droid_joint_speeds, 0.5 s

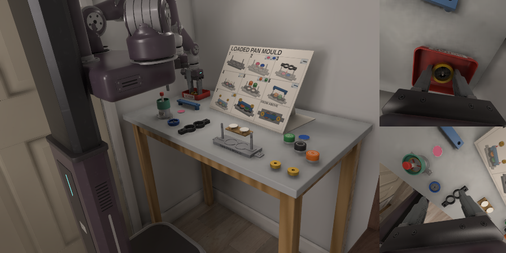R joints -41 19 42 102 0 17 167, 303 20 157, -1 0 -100, 80 -60 0, 76. L joints 3 77 10 53 0 39 0, 576 220 26, 1 0 -100, -6 100 0, 49. Torso joints 809. Base. Camera -385 -835 449, 59 70 -40, 73 -68 -10

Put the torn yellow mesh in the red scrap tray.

[0.00, 0.00, 0.00, 0.00, 0.00, 0.00, 0.00, 0.19, 0.00, 0.01, -0.01, -0.01, 0.00, 0.01, 0.00, 0.32, 0.000, 0.000, 0.000, 0.000]
